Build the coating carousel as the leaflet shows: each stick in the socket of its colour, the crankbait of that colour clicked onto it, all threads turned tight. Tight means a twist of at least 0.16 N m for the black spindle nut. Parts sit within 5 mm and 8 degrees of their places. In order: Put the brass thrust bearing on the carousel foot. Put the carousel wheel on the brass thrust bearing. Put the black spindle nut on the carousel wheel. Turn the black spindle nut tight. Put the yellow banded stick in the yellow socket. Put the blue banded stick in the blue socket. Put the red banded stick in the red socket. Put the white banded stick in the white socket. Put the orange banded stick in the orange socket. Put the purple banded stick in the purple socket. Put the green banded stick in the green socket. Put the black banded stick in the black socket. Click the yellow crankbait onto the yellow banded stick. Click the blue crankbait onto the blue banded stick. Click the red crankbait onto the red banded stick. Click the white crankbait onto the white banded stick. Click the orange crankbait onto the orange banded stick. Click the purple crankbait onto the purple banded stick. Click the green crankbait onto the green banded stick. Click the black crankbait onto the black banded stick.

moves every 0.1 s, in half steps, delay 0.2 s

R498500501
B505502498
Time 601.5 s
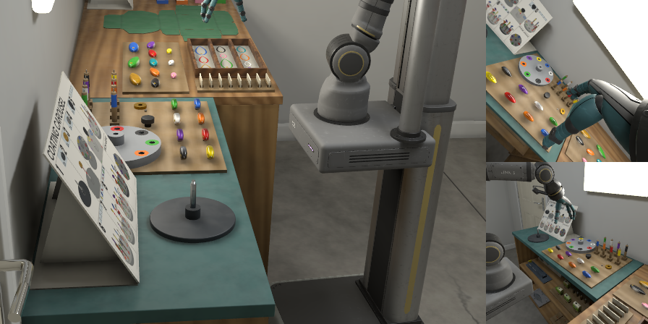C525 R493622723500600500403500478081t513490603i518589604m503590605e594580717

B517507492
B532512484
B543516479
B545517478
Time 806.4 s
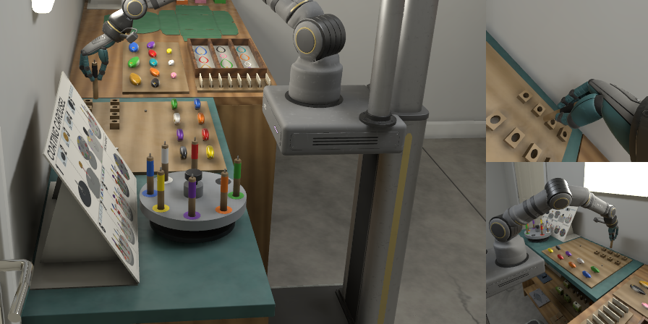C525 R409665720499600500402499479007t513528605i520546606m506548605e508592738

R583480364498460498500e527464487
R584478366500462500500e525466487
R586478366500460500500e522470484
R588478369500460500500e520472482
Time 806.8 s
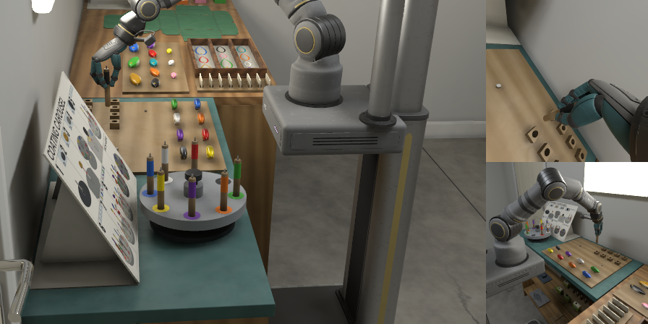C525 R421662699500600500409500459007t513528605i520546606m506548605e513584735

R587480371498460498500e514474480
R589480371498462498500e513478478
R591480372498462498500e509480477
R595480374500462500500
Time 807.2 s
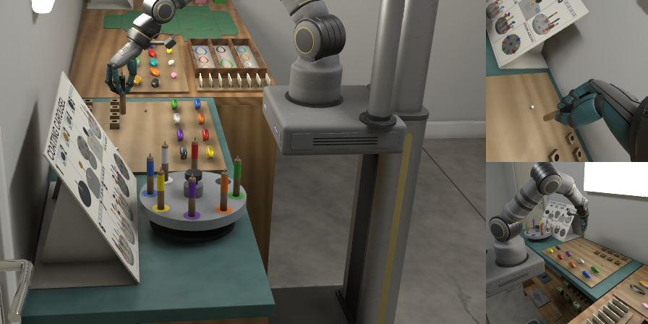C525 R436658676500600500421500439007t513528605i520546606m506548605e517579731

R596478377500460500500
R598478379500460500500
R600478379500460498500
R601480382498462498500
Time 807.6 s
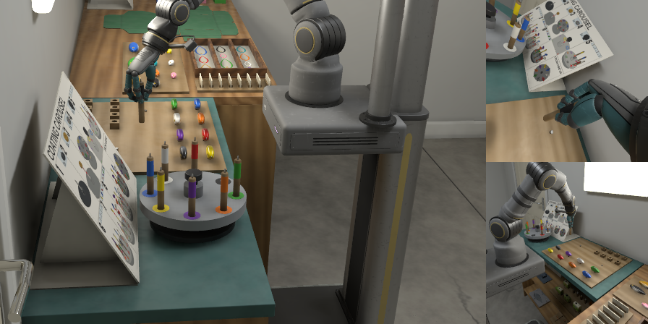C525 R450655657499600500434500425007t513528605i520546606m506548605e518575727

R603480382498462498500
R605480384498462500500
R605478386500460500500
R606480389500460500500
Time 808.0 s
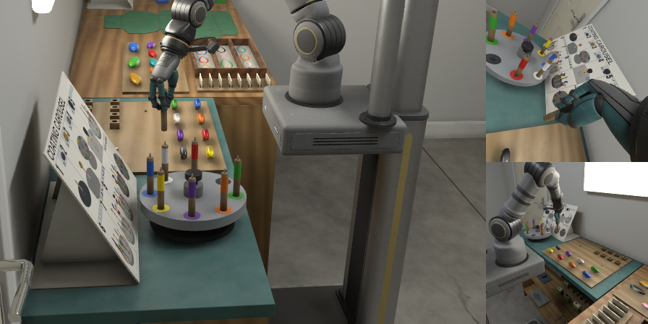C525 R464652641500600500449500414007t513528605i520546606m506548605e518574722

R608486391500462500500e479502451
R604506399498464500500e475504444
R598530408498468500500e472508435
R583554423498472500500e473510431
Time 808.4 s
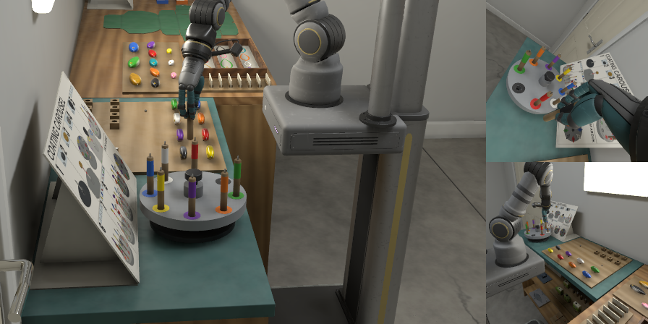C525 R480649624500600501467500405007t513528605i520546606m506548605e516573715

R568568438500478498500
R545570460500484500500
R525562478
R510542492
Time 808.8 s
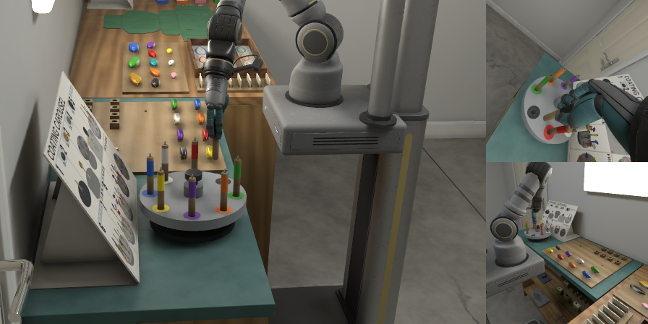C525 R494657610500600500484500401007t513528605i520546606m506548605e511575703

hold
hold
R500502502
hold
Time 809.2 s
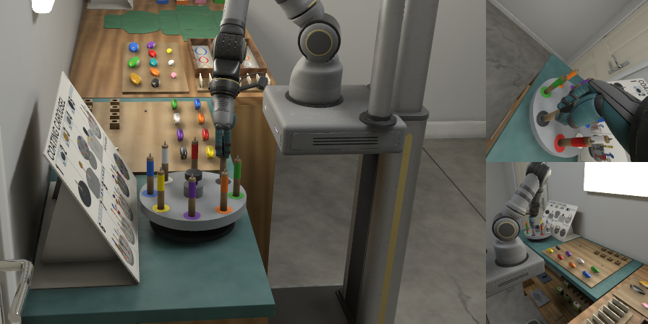C525 R496664608500600501486500401007t513528605i520546606m506548605e510575699

hold
R500502500
R502504500
R502506500
R502506500
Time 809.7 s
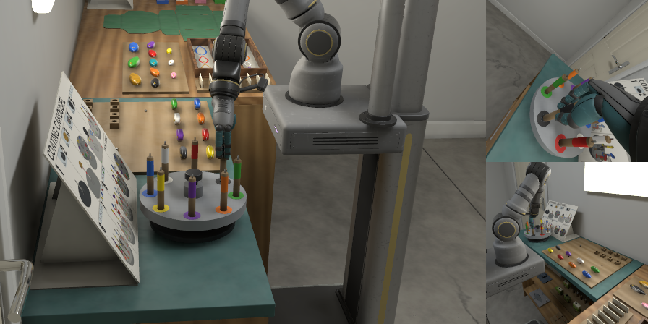C525 R497664608499600500487500401007t513528605i520546606m506548605e510575699

R500506502
R500508502
R498508502
R500508502
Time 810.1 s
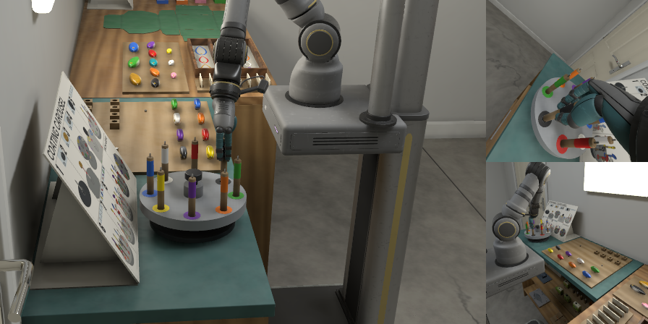C525 R497665607499600500486500401007t513528605i520546606m506548605e510575698

hold
hold
hold
R498500502
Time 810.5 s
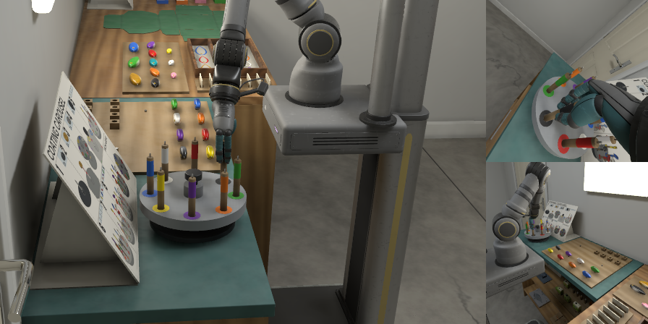C525 R497666607500600500487500401007t513528605i520546606m506548605e510576698

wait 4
R500508502
R500516502t500504499i500499499m500498499
R500520502t500501500i500499500m500499500
R500516500t500499500i500501500m500501500
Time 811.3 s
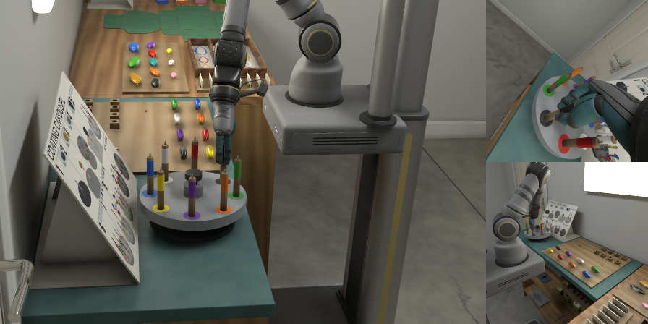C525 R497668608499600500486500401007t513528605i521546606m506548605e510576697

Rt500499500i500501500m500501500
Rt500498500i500502500m500502500
R500502502t500497500i500503500m500503500
R498498502t500498500m500502500
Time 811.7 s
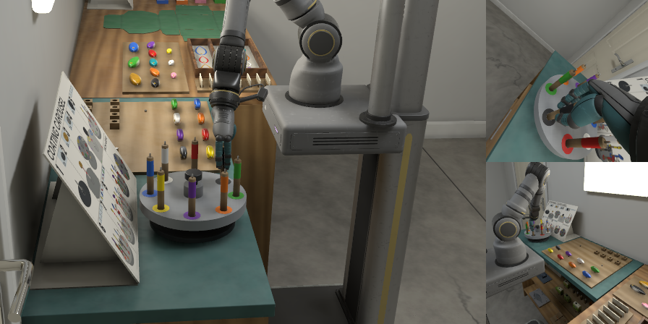C525 R497670607499600500487500401010t513526605i521547606m506550606e510576696

R500480502t500494500i499510500m500507500
R500456502i499510500m500507500
R500424502t500497500
R498402502i500503500
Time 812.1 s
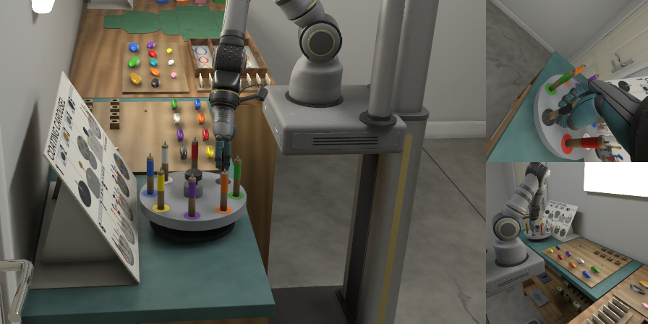C525 R497668607500600500486500401022t513521605i520555606m506556606e510576697

R500402502
R500418502
R500446502
hold
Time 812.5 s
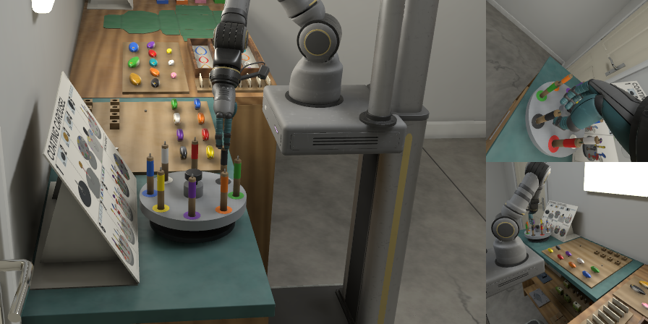C525 R497655607499600500486500401025t513520605i520558606m506558606e512574702

hold
hold
hold
hold
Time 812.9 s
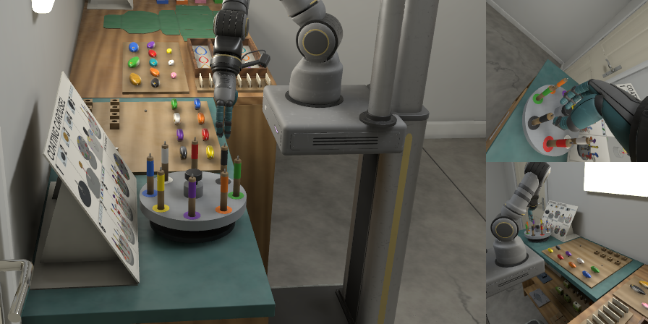C525 R497650607499600500486500401025t513520605i520558606m506558606e513573705

B499503500
B495512500
B489524500
B483537500
B478547500
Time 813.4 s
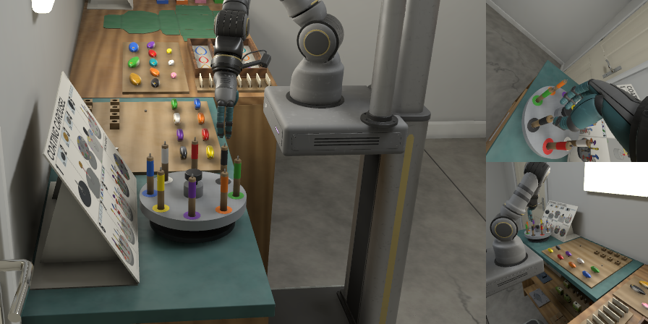C525 R498650605500600500486500401025t513520605i520558606m506558606e514573703

B475554500
B473558500
B474558500
B475555500
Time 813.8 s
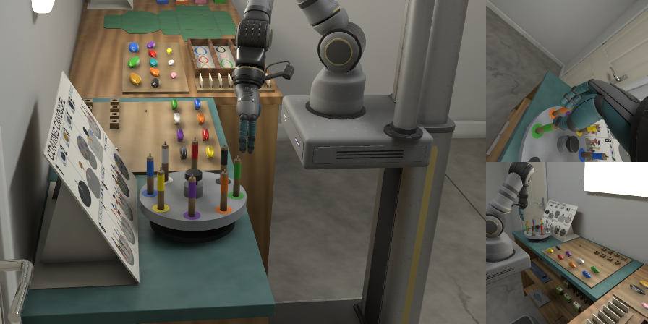C525 R510650587500600500487500401025t513520605i520558606m506558606e525573686

B478548500
B482539500
B488527500
B494514500
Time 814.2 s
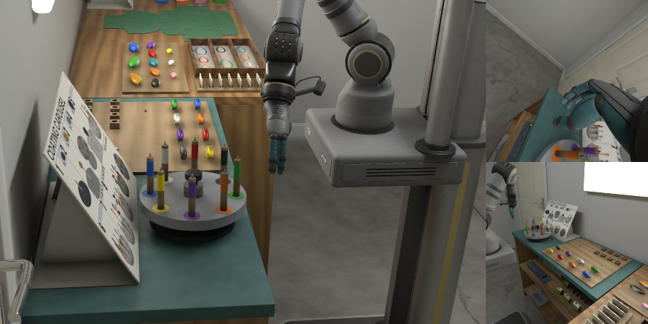C525 R525650565499600501487500401025t513520605i520558606m506558606e540573662

hold
hold
hold
hold
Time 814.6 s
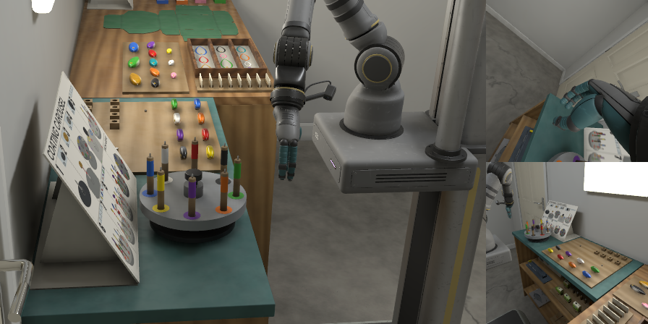C525 R526650562500600500486500401025t513520605i520558606m506558606e542573659

hold
hold
R485498513500506500500
R468496528500512500500
R441492549500522500500
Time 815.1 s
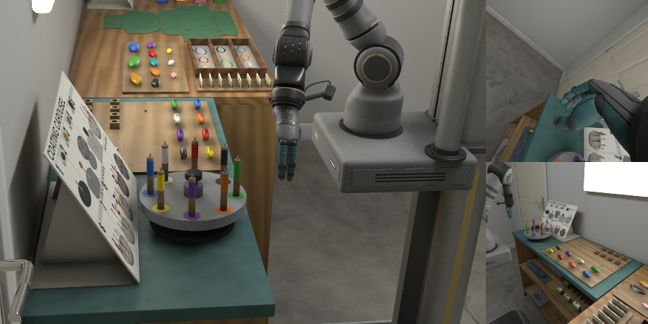C525 R526650562499600500486500401025t513520605i520558606m506558606e542573659

R421488570500530500500
R407488587500538500500
R400488600500542500500
R400490610500546500500
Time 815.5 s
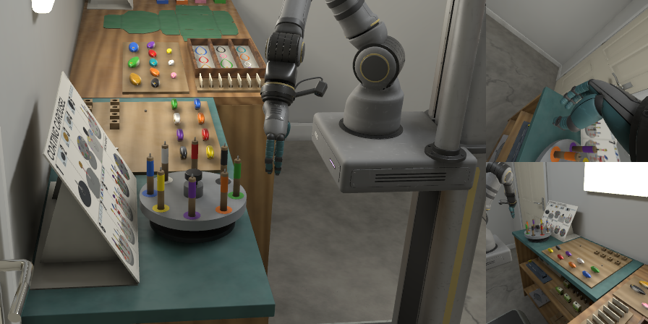C525 R518649569500600500475500403025t513520605i520558606m506558606e545572665

R403492617500546500500
R410496625500548500500
R417498628500548500500
R426498634500550500500
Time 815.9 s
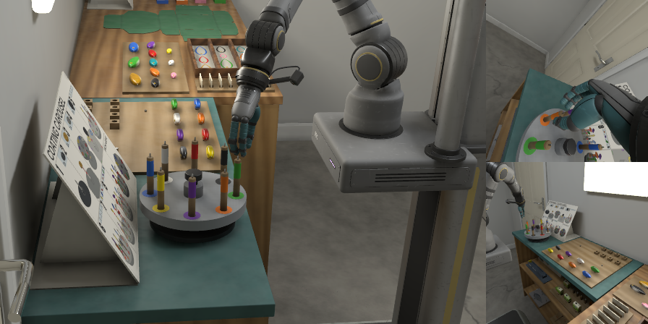C525 R505648583500600500456500410025t513520605i520558606m506558606e549570670

R435500638502550500500e553486531
R445502642502550500500
R453506643502550500500
R461522641500548500500
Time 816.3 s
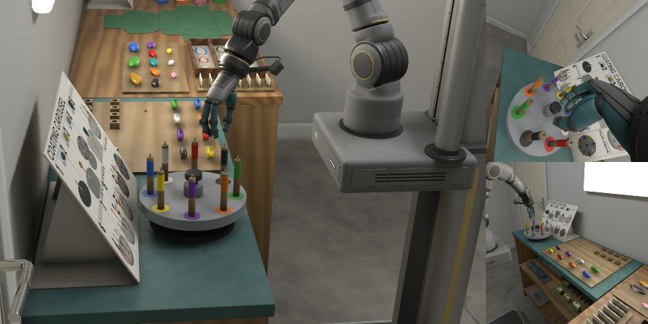C525 R491648605500600500432500427025t513520605i520558606m506558606e559568678

R472542639500546500500
R481560635500544500500
R488570632502544500500
R494574631502542500500
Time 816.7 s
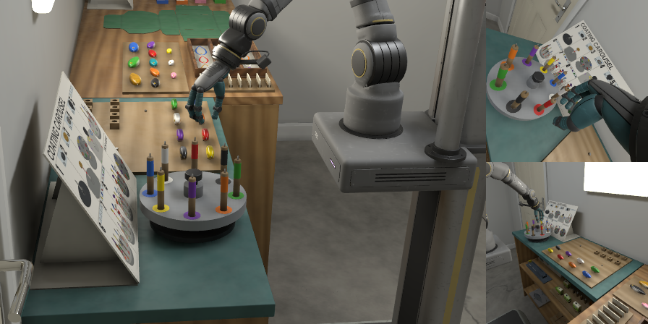C525 R486651627500600500416500446025t513520605i520558606m506558606e565566679

R500576631502542500500
R506576630500540500500
R512576625500538500500
R513574609500532500500
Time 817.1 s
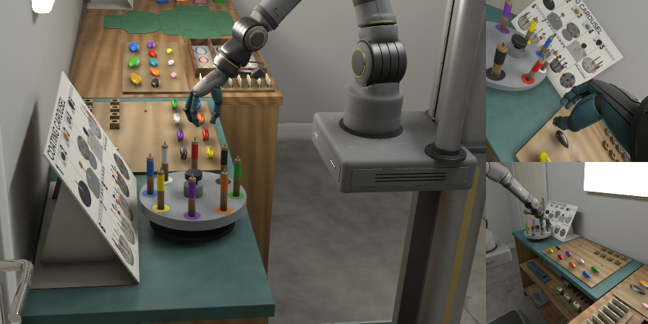C525 R485661644500600500407500463025t513520605i520558606m506558606e565566677

R513574586502526500500
R509568557
R505558534
R502538519
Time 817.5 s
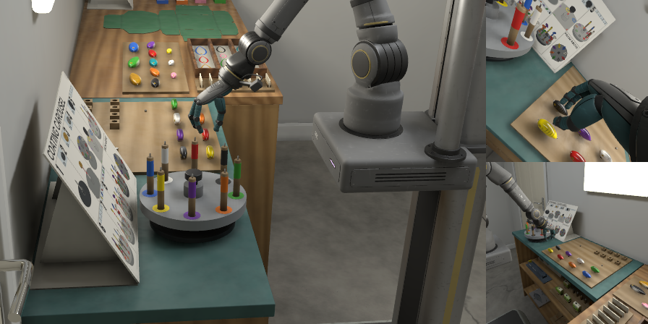C525 R487675662500600499402500482025t513520605i520558606m506558606e559567675

R502522509
hold
hold
hold
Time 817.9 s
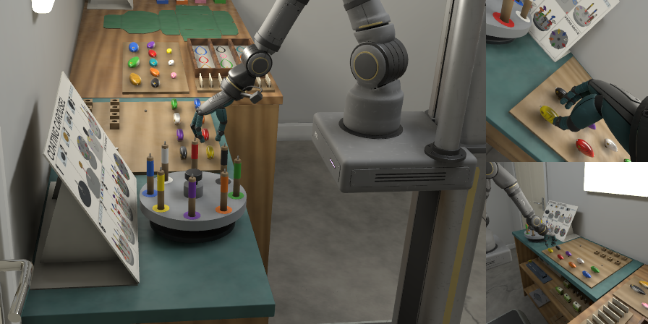C525 R487681665500600500401500484025t513520605i520558606m506558606e555568675

hold
R498506500500502498500
R498514500
R498522500498502498500
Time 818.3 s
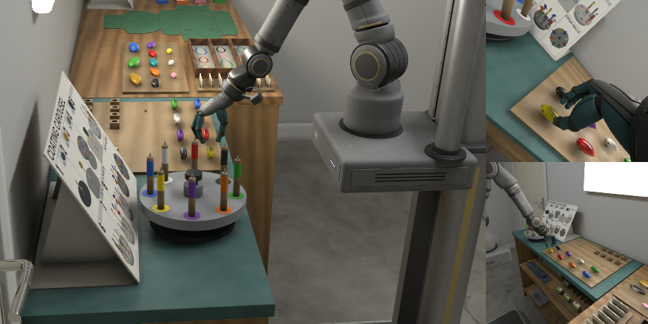C525 R487681665500600500401500484025t513520605i520558606m506558606e555568674

R498526500
R498528500
R500526500
R500518500
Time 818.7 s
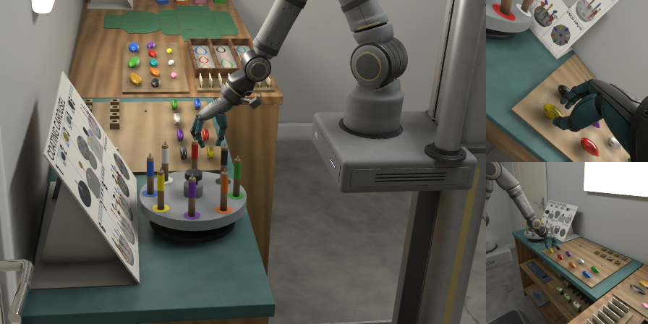C525 R487685665501600500401501485025t513520605i520558606m506558606e552570674

hold
hold
Rt500505500i500495500m500496500
Rt500507500i500493500m500494500
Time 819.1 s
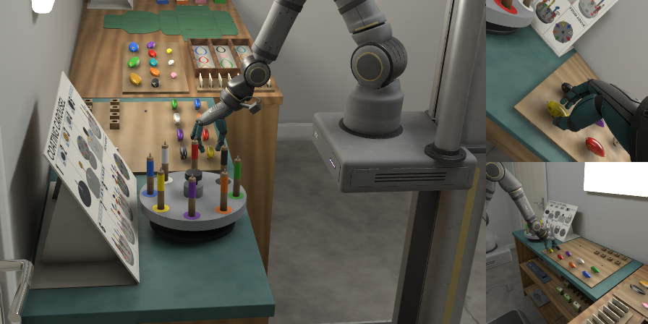C525 R487687665501600500401501485025t513520605i520558606m506558606e550571675

Ri500493500
Rt500506499i500493499m500494499
Rt500502499i500494499m500494499
Rt500501500i500498500m500494500
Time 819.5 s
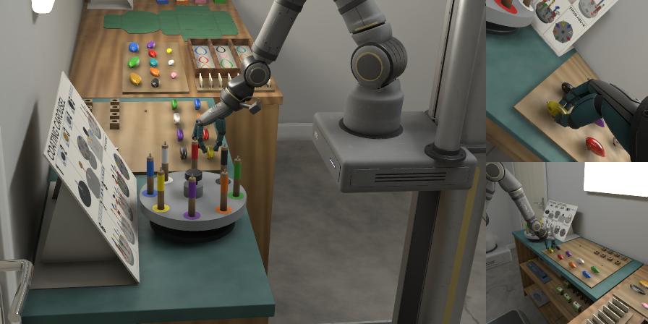C525 R487687665501600500401501485014t513526605i520552606m506552606e550571674

Rt500503499i499498499m499500500
Rt501508498i499497499m500500499
Rt501508498
Ri499495499m500498499
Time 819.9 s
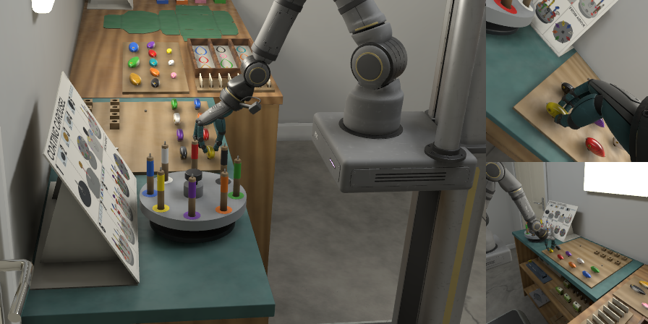C525 R487687665501600500401501485012t512526605i520551606m505551606e550571674

hold
hold
R498492500m500497499
R498482500
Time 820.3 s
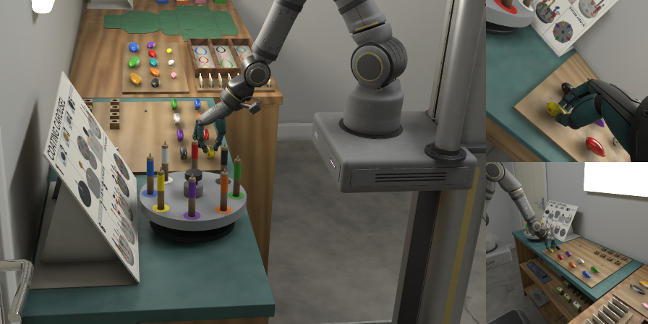C525 R487687665501600500401501485011t512527605i520550606m505551605e550571674

R496460497
R493440493500502500500
R482428476500508500500
R472426456502514500500
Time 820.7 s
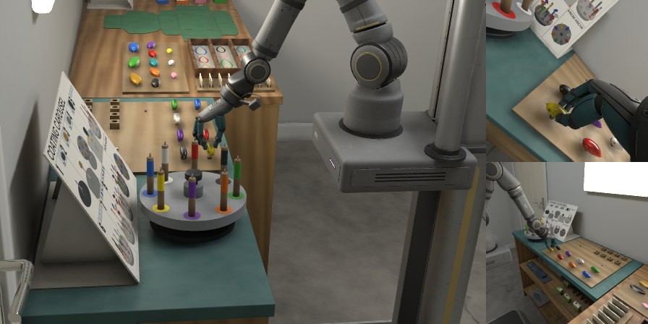C525 R487682665501600499401500485011t512527605i520550606m506550605e553569674

R465436442500518500500
R464444438500520500500
R466452438500518500500
R467454440500518500500
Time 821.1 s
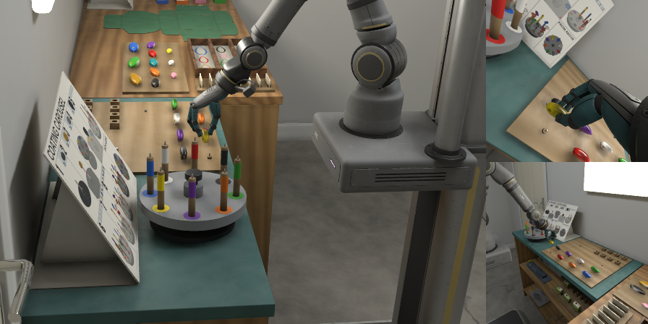C525 R483673659501600500400501492011t512527605i520550606m506550605e557566667

R468454438500518502500
R468452434500518502500
R468452434500518502500e518502432
R466446426500522502500e519504438
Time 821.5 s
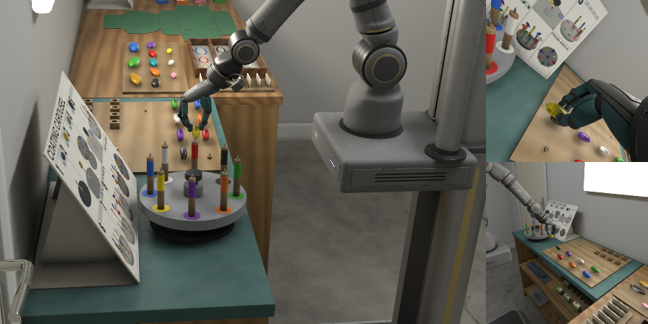C525 R478667650501600500400501502011t512527605i520550606m506550605e559564655

R463436411500526502500
R460428396502532500500
R460422384502534502500
R464424376502536502500
